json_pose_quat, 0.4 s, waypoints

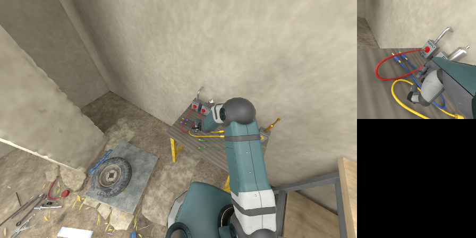R 538 324 55, -4 15 -99, 93 36 2, 11, tips 17 28 107, 17 66 108, 7 43 74. Base. Camera 7 207 856, 55 28 -79, 45 -89 0
{"arm": {"position": [0.538, 0.324, 0.055], "rotation": [0.056, -0.565, -0.822, -0.050], "gripper": 0.011, "thumb": [0.017, 0.028, 0.107], "index": [0.017, 0.066, 0.108], "middle": [0.007, 0.043, 0.074]}, "base": [0.000, 0.000, 0.000]}

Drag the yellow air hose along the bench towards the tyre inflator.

{"arm": {"position": [0.505, 0.310, 0.031], "rotation": [0.130, -0.650, -0.740, -0.115]}}
